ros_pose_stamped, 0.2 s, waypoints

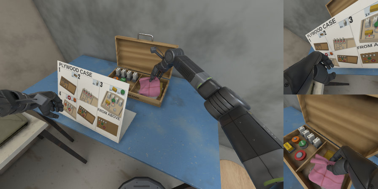R 682 -56 105, -23 47 -85, 96 -6 -29, 0, tips 13 38 125, 16 54 126, 4 52 125, -13 48 122, -27 49 109. L 377 343 178, 0 0 -100, -100 -8 0, 16, tips 15 -31 124, 21 -62 125, 4 -63 125, -13 -63 121, -28 -65 109. Base. Head 0 42. Camera 114 2 561, 69 0 -72, 0 -100 0
right_pose: {position: {x: 0.6815, y: -0.0564, z: 0.1048}, orientation: {x: -0.725, y: -0.632, z: -0.073, w: 0.262}}
right_gripper: {position: 0.0002}
right_thumb: {thumb_x: 0.0133, thumb_y: 0.0377, thumb_z: 0.1253}
right_index: {index_x: 0.0163, index_y: 0.0540, index_z: 0.1263}
right_middle: {middle_x: 0.0040, middle_y: 0.0517, middle_z: 0.1254}
right_ring: {ring_x: -0.0129, ring_y: 0.0481, ring_z: 0.1221}
right_little: {little_x: -0.0272, little_y: 0.0486, little_z: 0.1094}
left_pose: {position: {x: 0.3771, y: 0.3434, z: 0.1779}, orientation: {x: 0.735, y: -0.678, z: 0.000, w: 0.001}}
left_gripper: {position: 0.0164}
left_thumb: {thumb_x: 0.0150, thumb_y: -0.0311, thumb_z: 0.1240}
left_index: {index_x: 0.0209, index_y: -0.0622, index_z: 0.1253}
left_middle: {middle_x: 0.0043, middle_y: -0.0627, middle_z: 0.1254}
left_ring: {ring_x: -0.0126, ring_y: -0.0627, ring_z: 0.1215}
left_little: {little_x: -0.0276, little_y: -0.0647, little_z: 0.1090}
base: {forward: 0.0000, left: 0.0000, turn_left: 0.000}
head: {pan: -0.001, tilt: 0.732}

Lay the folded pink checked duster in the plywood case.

right_pose: {position: {x: 0.6888, y: -0.0597, z: 0.0975}, orientation: {x: -0.726, y: -0.636, z: -0.079, w: 0.251}}
right_gripper: {position: 0.0000}
right_thumb: {thumb_x: 0.0173, thumb_y: 0.0653, thumb_z: 0.1142}
right_index: {index_x: 0.0191, index_y: 0.0360, index_z: 0.1192}
right_middle: {middle_x: 0.0047, middle_y: 0.0451, middle_z: 0.1220}
right_ring: {ring_x: -0.0128, ring_y: 0.0474, ring_z: 0.1218}
right_little: {little_x: -0.0280, little_y: 0.0495, little_z: 0.1094}
left_pose: {position: {x: 0.3770, y: 0.3433, z: 0.1780}, orientation: {x: 0.735, y: -0.678, z: 0.000, w: 0.000}}
left_thumb: {thumb_x: 0.0155, thumb_y: -0.0304, thumb_z: 0.1245}
left_index: {index_x: 0.0209, index_y: -0.0619, index_z: 0.1257}
left_middle: {middle_x: 0.0043, middle_y: -0.0628, middle_z: 0.1254}
left_ring: {ring_x: -0.0129, ring_y: -0.0630, ring_z: 0.1216}
left_little: {little_x: -0.0275, little_y: -0.0648, little_z: 0.1089}
